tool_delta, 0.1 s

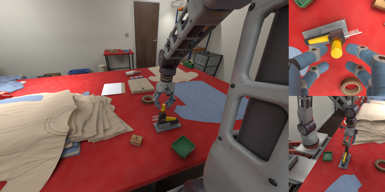R 106 353 445, 1 100 0, -100 1 -2, 31, tips 18 -23 147, 18 23 146, -18 23 146, -18 -23 146. Base. Camera 527, 0 55 83, 100 0 0

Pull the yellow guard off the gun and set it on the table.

R500500502500500500501t500500500i500500500m500500500r500500500
